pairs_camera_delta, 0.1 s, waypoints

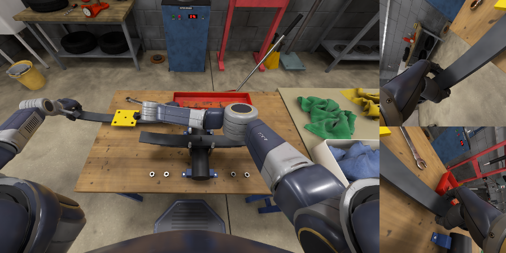R -78 -43 740, 34 51 79, 3 -85 53, 32, tips 16 23 124, 24 71 125, 6 67 124, -10 42 56, -22 41 51. L -602 -60 750, -33 49 81, -5 85 -53, 30, tips 17 -23 124, 24 -71 125, 6 -65 124, -10 -42 56, -22 -41 51. Base. Head 0 56. Camera 644, 0 -55 -83

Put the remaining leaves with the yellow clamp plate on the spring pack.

R: position x=+16 y=-18 z=-41 rotation rx=+1.2 ry=-0.6 rz=+0.1 grip=-16 thumb thumb_x=+1 thumb_y=+30 thumb_z=-9 index index_x=-2 index_y=-17 index_z=-4 middle middle_x=-1 middle_y=-11 middle_z=-5 ring ring_x=+0 ring_y=+0 ring_z=+0 little little_x=+1 little_y=+0 little_z=+1 | L: position x=+21 y=-20 z=-42 rotation rx=+1.1 ry=-0.1 rz=+0.4 grip=-16 thumb thumb_x=+1 thumb_y=-29 thumb_z=-10 index index_x=-1 index_y=+16 index_z=-4 middle middle_x=-1 middle_y=+13 middle_z=-5 ring ring_x=+0 ring_y=+0 ring_z=+0 little little_x=+0 little_y=+0 little_z=+0 | base forward=+0 left=+0 turn_left=+0.0 | head pan=-0.3 tilt=-0.2
